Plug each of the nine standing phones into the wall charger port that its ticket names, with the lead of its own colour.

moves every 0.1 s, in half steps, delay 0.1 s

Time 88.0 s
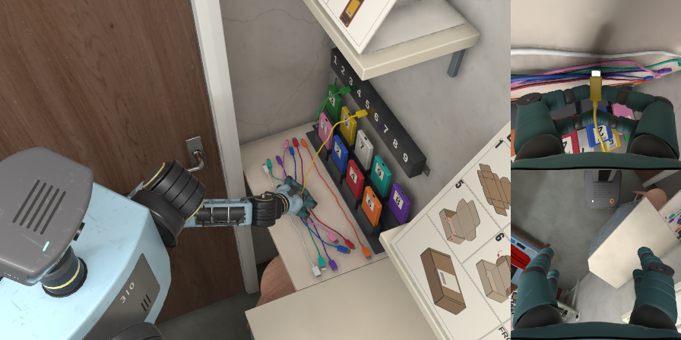C554 R468671278500600500549500587112t519434631i519566631m481566631r481434631e408639237 L515805452550560563434479572006t519511607i519489608m481495606r481505607e416748404

L498484499
L498474499
L498460499
L497452500
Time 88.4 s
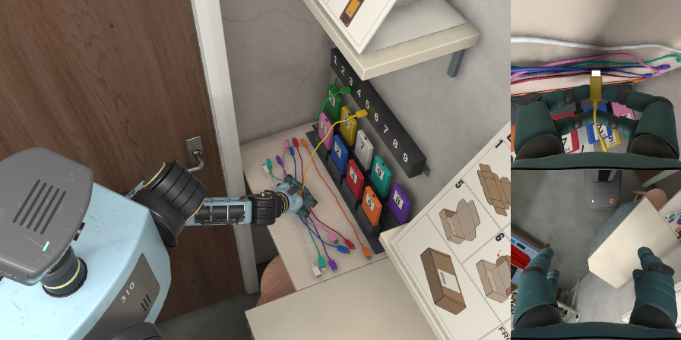C554 R468671278500600500549500587112t519434631i519566631m481566631r481434631e408639237 L515802452550560563435479573006t519511607i519489608m481495607r481505607e416747404

L497460500
hold
hold
L500496500
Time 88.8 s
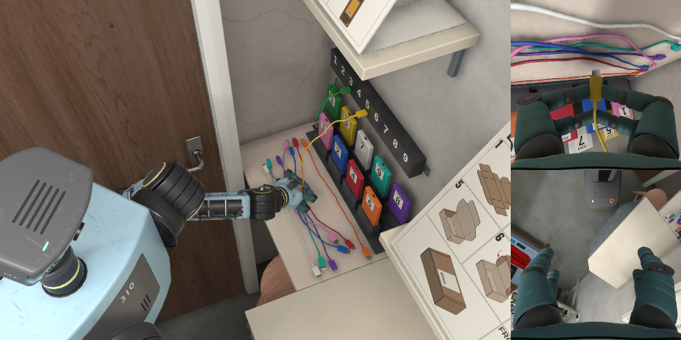C554 R468671278500600500549500587112t519434631i519566631m481566631r481434631e408639237 L515797452550560562435479573006t519511607i519489608m481495607r481505607e414745406

hold
hold
L491492516501506496500
L482484536500510490500
L473468562500514486500
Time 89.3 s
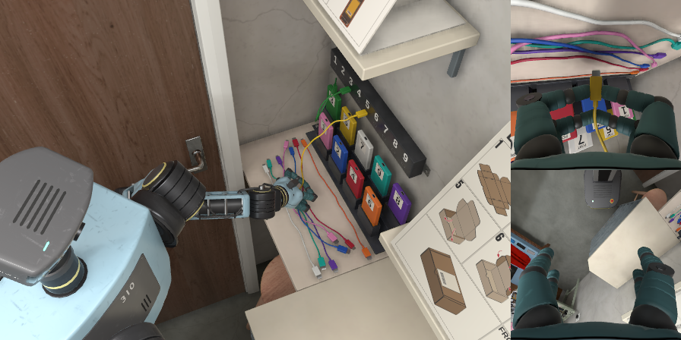C554 R468671278500600500549500587112t519434631i519566631m481566631r481434631e408639237 L514796453551559562435479573006t519511607i519489608m481495607r481505607e414745406

L476454579500518486500
L508432585498518499500e495436580
L549416579495520514500e534446596
L584406568493522520500e566466594
